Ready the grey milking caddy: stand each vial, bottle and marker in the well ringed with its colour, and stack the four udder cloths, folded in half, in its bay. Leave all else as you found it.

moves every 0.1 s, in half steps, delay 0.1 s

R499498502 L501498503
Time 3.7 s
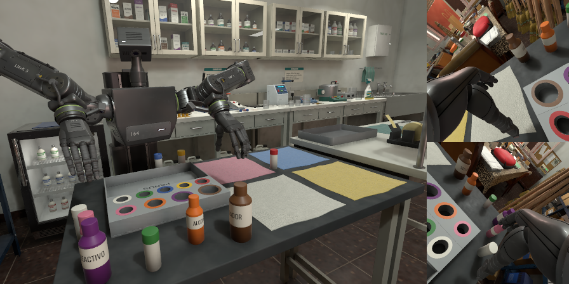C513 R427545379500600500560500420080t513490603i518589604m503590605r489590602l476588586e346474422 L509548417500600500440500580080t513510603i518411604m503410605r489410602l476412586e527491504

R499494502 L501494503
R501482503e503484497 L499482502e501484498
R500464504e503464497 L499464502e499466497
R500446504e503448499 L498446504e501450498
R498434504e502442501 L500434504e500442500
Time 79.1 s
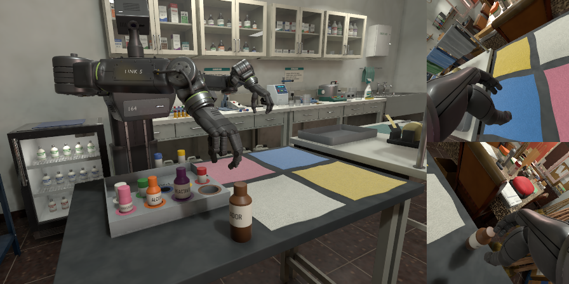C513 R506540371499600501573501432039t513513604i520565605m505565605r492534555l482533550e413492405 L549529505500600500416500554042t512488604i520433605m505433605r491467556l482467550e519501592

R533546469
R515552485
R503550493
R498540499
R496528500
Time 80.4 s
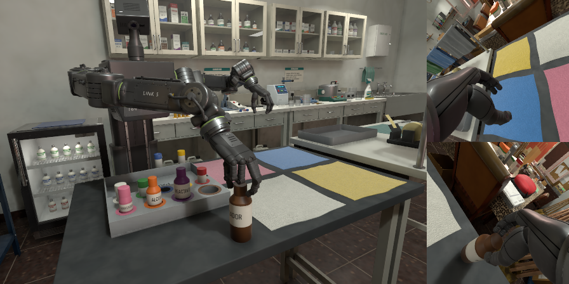C513 R512552366500600499573500432039t513513604i520565605m505565605r492534555l482533550e427501414 L549529505500600500416500554042t512488604i520433605m505433605r491467556l482467550e519501592

hold
hold
Rt500503500i500497500m500498500
Rt500505500i500495500m500496500
Rt500505500m500496500
Rt500504500i500495500m500496500
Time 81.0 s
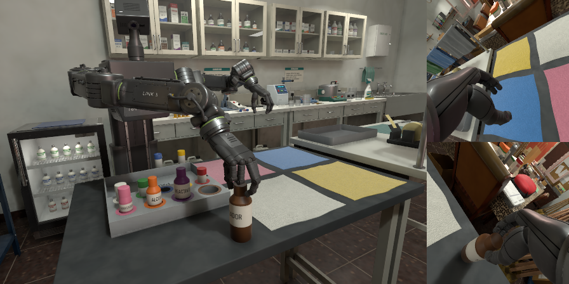C513 R512552366500600499573500432033t513516604i520562605m505562605r492534555l482533550e427501414 L549529505500600500416500554042t512488604i520433605m505433605r491467556l482467550e519501592

Rt500504500i500495500m500496500
Rt500504500i500495500m500496500
Rt500504500i500495500m500496500
Rt500499500i500500499m500496500
Rm500496501
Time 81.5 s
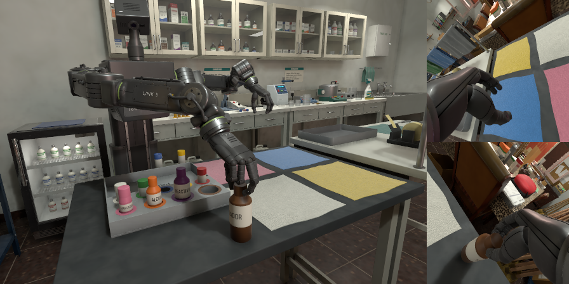C513 R512552366500600499573500432024t513520605i520557606m505557605r492534555l482533550e427501414 L549529505500600500416500554042t512488604i520433605m505433605r491467556l482467550e519501592

R495498502i500501500m500498501
Rt501513497i499494499m500497498r500500499l500500499
Rt502520495i499490498m500493496r500500497l500500498
Rt501514497i499493499m500495497l501500498
Rt501514496i499492498m500494497l501501498
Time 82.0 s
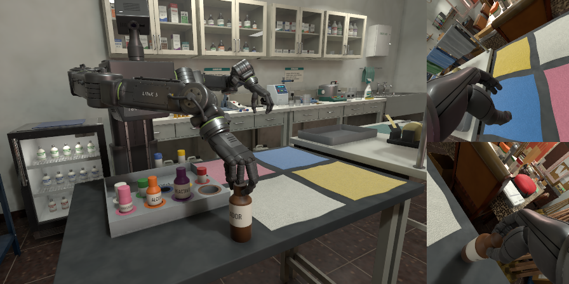C513 R512552366500600499573500432021t513522604i520556605m505555605r492534553l482533549e426501414 L549529505500600500416500554042t512488604i520433605m505433605r491467556l482467550e519501592

Rt501517495i499490497m500493497r500500498l501501498
Rt501518495i499489497m499492497r500500498
Rr500500498l500500498
Rt502518494r500500498l500500498
Rt502519494m500492497r500500498
hold
Rt502520494i498488497r500501498l500500498
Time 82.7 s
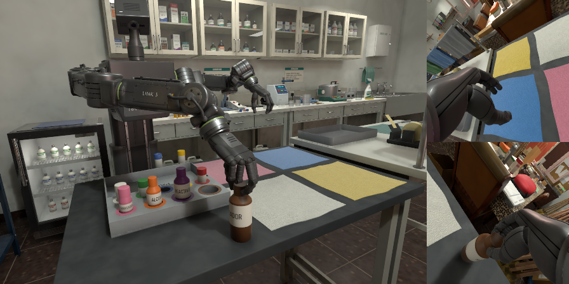C513 R512552366500600499573500432021t512522604i521556605m505555605r492534549l482534545e426501414 L549529505500600500416500554042t512488604i520433605m505433605r491467556l482467550e519501592

R497494503i498488496m500491496
R497488503t502521493l500501499
R497480503i498487496r500501499
R497470501t503522492
R496462500t503523492
R495452502t503524491i497486495m500490496r499501499e502472496
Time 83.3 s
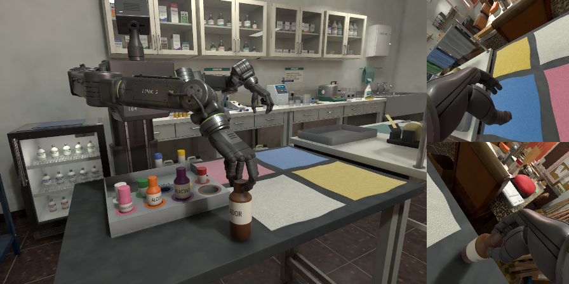C513 R512550366500600499573500431020t512522604i521556605m505555605r492535547l482535543e426500414 L549529505500600500416500554042t512488604i520433605m505433605r491467556l482467550e519501592

R493444506t503525491i497485495e494466493
R490436513
R486442527
R479458543
R473476556
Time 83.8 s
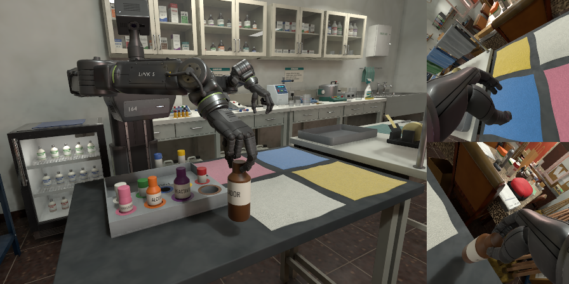C513 R511539368500600499573499432020t513522604i520556605m505555605r491536547l482535543e423493411 L549529505500600500416500554042t512488604i520433605m505433605r491467556l482467550e519501592

R469490565
R467496569
R467498569e458486481
R466498568e465484485
R467498569e466488487
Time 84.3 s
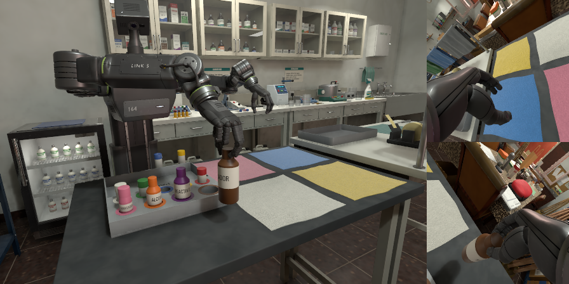C513 R506537380500600499573499431020t513522604i520556605m505555605r491536547l482535543e413489405 L549529505500600500416500554042t512488604i520433605m505433605r491467556l482467550e519501592

R467498569e472488490
R467498569e475492491
R467498569e481490494
R467498569e483492495
R470500563e486494496
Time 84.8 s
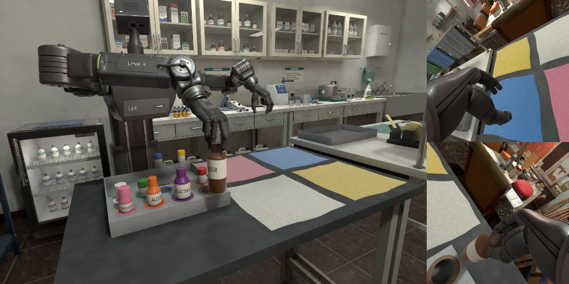C513 R500537394501600499573499431020t513522604i520556605m505555605r491536547l482535543e406486403 L549529505500600500416500554042t512488604i520433605m505433605r491467556l482467550e519500592

R475502557e488494497
R480508546
R484514532502500501500
R489518519
R494518508
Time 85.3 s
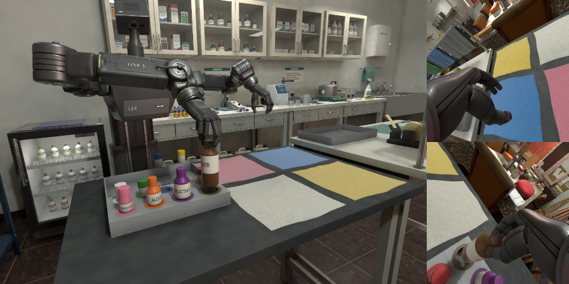C513 R495538405500600499573499431020t513522604i520556605m505555605r491536547l482535543e404485402 L549529505500600500416500554042t512488604i520433605m505433605r491467556l482467550e519500592

R497512503
hold
hold
Rm500491497
hold
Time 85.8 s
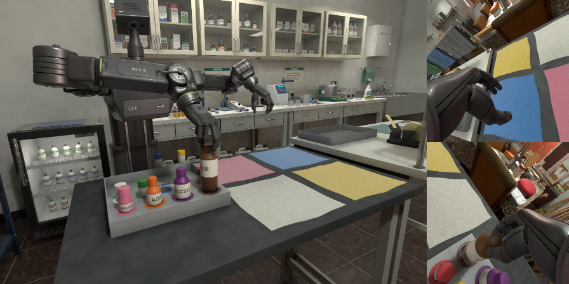C513 R495541406500600500573500431020t513522604i520556605m505555605r491536547l482535543e404487402 L549529505500600500416500554042t512488604i520433605m505433605r491467556l482467550e519500592

hold
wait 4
R498498499
R496500498
R496502498501500498500
R495502498
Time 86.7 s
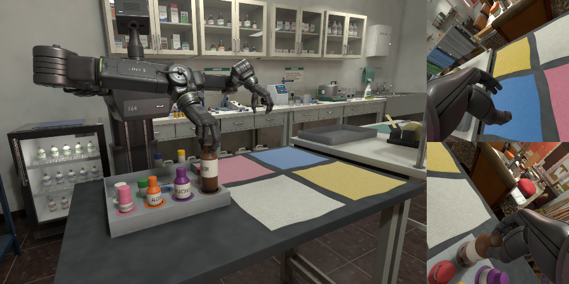C513 R495541406500600500573500432020t513522604i520556605m505555605r491536547l482535543e404487402 L549529505500600500416500554042t512488604i520433605m505433605r491467556l482467550e519500592

R495504498
R496506498
R497508501
R497510501
R497510501
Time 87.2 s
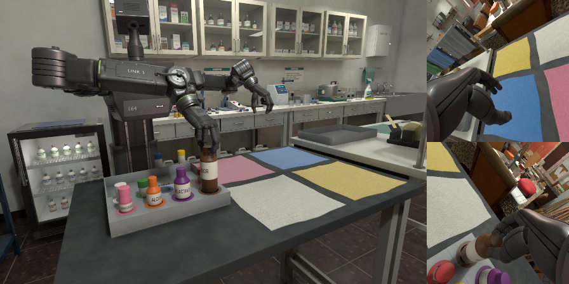C513 R494542405501600500573500431020t513522604i520556605m505555605r491536547l482535543e403488402 L549529505500600500416500554042t512488604i520433605m505433605r491467556l482467550e519500592

R497512501
R497510501
R497510501
R497510501
R496512500i498484494
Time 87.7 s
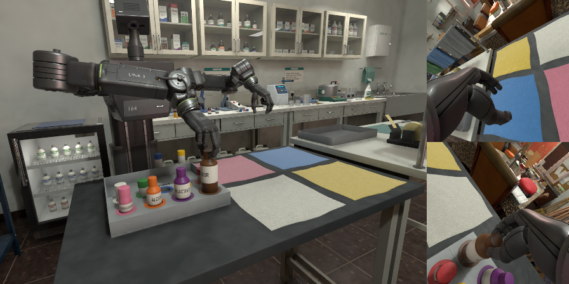C513 R494545406501600500573500432020t513522604i520556605m505555605r491536547l482535543e404490402 L549529505500600500416500554042t512488604i520433605m505433605r491467556l482467550e519500592

R496512500
R496512500
R497510501
R497510501
R497510501
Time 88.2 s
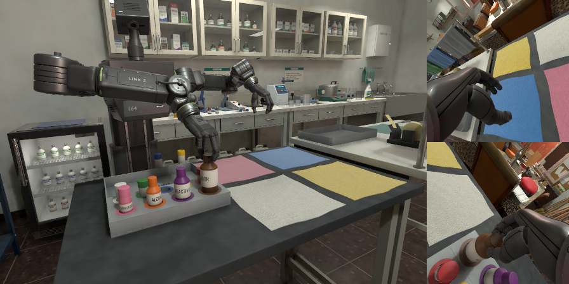C513 R494548406501600500573500432020t513522604i520556605m505555605r491536547l482535543e404491402 L549529505500600500416500554042t512488604i520433605m505433605r491467556l482467550e519500592

R497512501
R497512501
R496512500
R496508500
hold
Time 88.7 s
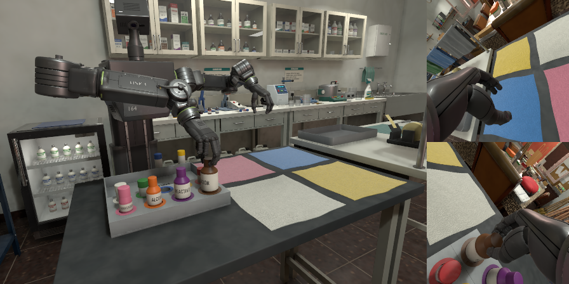C513 R494551406501600500573500432020t513522604i520556605m505555605r491536547l482535543e404493402 L549529505500600500416500554042t512488604i520433605m505433605r491467556l482467550e519500592

hold
R498500499
hold
Rm500492497
R497502501t502520494i498488496m500494498
Rt501507499i499496499m500498500 L496500494
Rt500499500i500501500m500501500 L494500489500502500500
Rt500499500i500501500m500501500 L494504480e515482485
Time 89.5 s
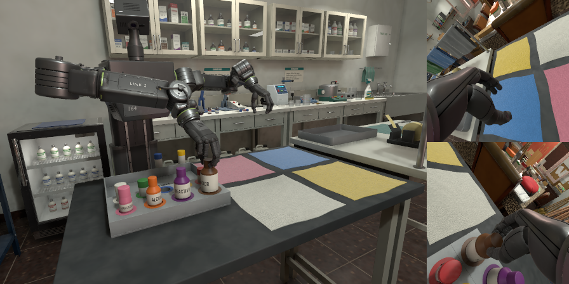C513 R494551406501600500573499431021t512522604i520556605m505555605r491536547l482535543e404493402 L549529505500600500416500554042t512488604i520433605m505433605r491467556l482467550e520500592

Rt500499500i500502500m500502500 L492506473500504500500e520476480
Rt500498500i500502500m500502500 L490508463500506500500
Rt500495500i500505500m500507500r500499501l500500501 L488510458500508500500
Rt500492500i500507500m500509500l500500502 L486510448500508500500
R498496499t500494500m500507500r500498505l500498504 L485514441500508500500
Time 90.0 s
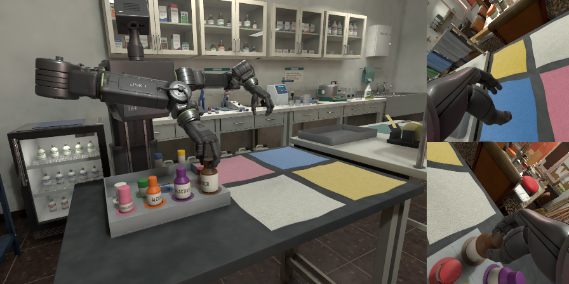C513 R494552406501600500573500432028t512518605i520560605m505559605r491536547l482535543e404494402 L548531499500600500418500557042t512488604i520433605m505433605r491467556l482467550e524496588

R498490499t500497500r500499504l500499502 L483514435500508500500
R497482501l501499504 L479516434498510499500
R497472501r500500502l501499503 L476516437498510499500
R496462500e500478500 L472514440499510497500
R496450500r500500502e494470499 L467516442500510500500
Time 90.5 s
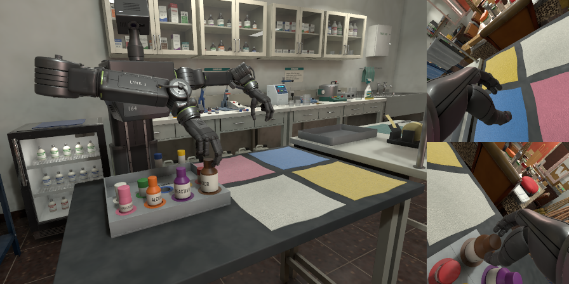C513 R494549406501600500573499432040t512512605i520566605m505566605r491534552l482533548e404492402 L545534486500600500422500562042t512488604i520433605m505433605r491467556l482467550e531492576

R494440499r500500502l500500501e496468500 L462514444500510500500
R484434491501496498500e477464497 L455516447500510500500
R471434481500492500500r500500502e464468493 L449514451498508499500e520484439
R452452466500490500500e444478488 L445514456498508499500
R439472455500488500500 L441512461498510499500
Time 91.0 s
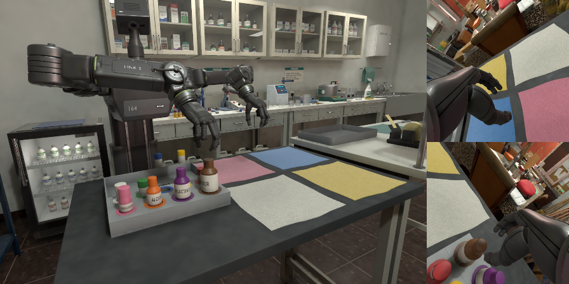C513 R493538404501600500574499433040t512512605i520566605m505566605r491534555l482533550e400486401 L537538474500600501426499567042t512488604i520433605m505433605r491467556l482467550e537489564

R430488450500488500500 L438512466500510500500
R428496446500488500500 L436512472500510500500
R428498446500488500500 L434510475500510500500
R428500446500488500500 L433510479500510500500
R428500446500488500500 L433510479500510500500e505484439
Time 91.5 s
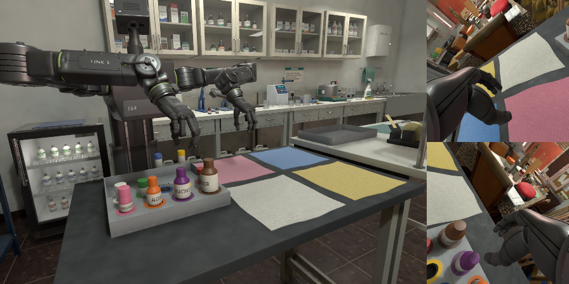C513 R479534394501600500580499439040t512512605i520566605m505566605r491534556l482533550e384485399 L525541467500600500431500572042t512488604i520433605m505433605r491467556l482467550e540487553

R428500446502488501500e429502503 L430512480500510500500e504476436
R426498445499486502500 L432510481500510500500e502468435
R428498446499488502500 L432510481500510500500e499466432
R434498451499488502500 L440508482500508500500e495462432
R443498460500490500500 L447508485500506500500e493462438
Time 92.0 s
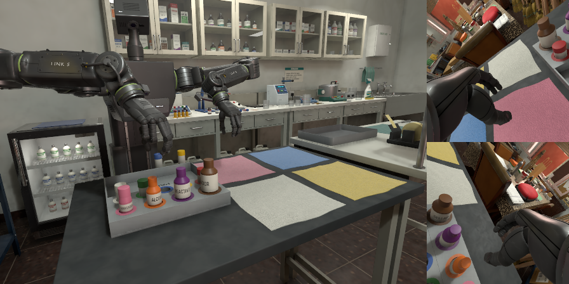C513 R464534382501600500585499447040t512512605i520566605m505566605r491534556l482533550e368486400 L511543462500600500436500577042t512488604i520433605m505433605r491467556l482467550e541482539

R455498467500492500500 L457506490499506502500e490466449
R463498475500494500500 L466506492e490474458
R473498482 L476504496500504500500
R481498487500498500500 L484502497
R490500493500498500500
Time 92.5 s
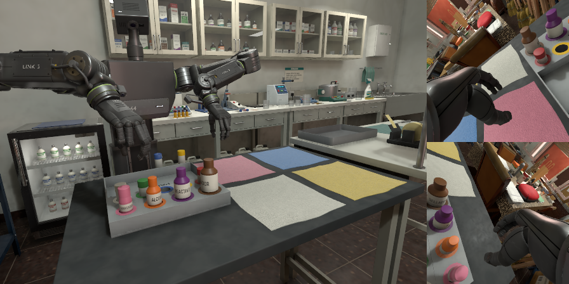C513 R455534375501600500588500452040t512512605i520566605m505566605r491534556l482533550e360487401 L502545459500600500439500579042t512488604i520433605m505433605r491467556l482467550e539476529

L496500500
hold
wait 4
R500498504 L501500503
R502498505
hold
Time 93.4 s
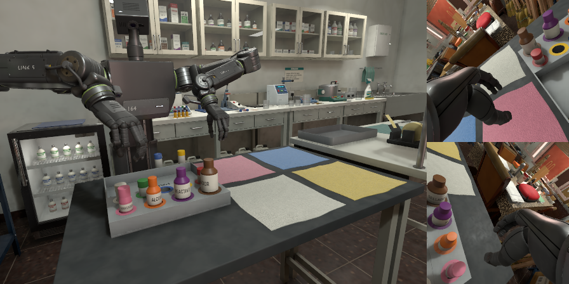C513 R453534374501600500588500453040t512512605i520566605m505566605r491534556l482533550e359488401 L501545459500600500440500580042t512488604i520433605m505433605r491467556l482467550e539476527

hold
hold
hold
B496500497
B485500490
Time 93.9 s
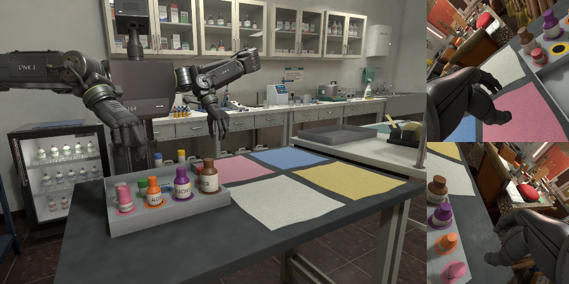C513 R454534374501600500588500453040t512512605i520566605m505566605r491534556l482533550e359488401 L501545459500600500440500580042t512488604i520433605m505433605r491467556l482467550e539476527

R496496505 B471500479
B457500469
B448501463
B444501460
B445501461
